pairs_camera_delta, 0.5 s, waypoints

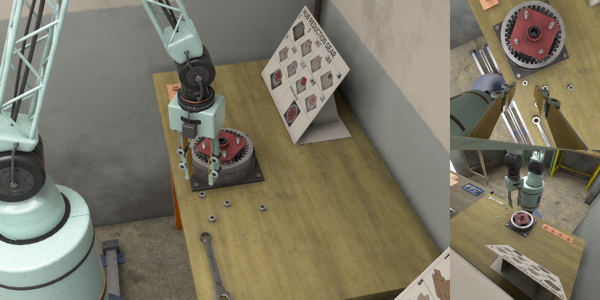R -65 59 1533, 1 74 67, 94 22 -26, 54. Camera 1938, -1 -76 -65

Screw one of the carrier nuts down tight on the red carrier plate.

position x=-2 y=+30 z=+20 rotation rx=-1.4 ry=-0.9 rz=-1.0 grip=+1
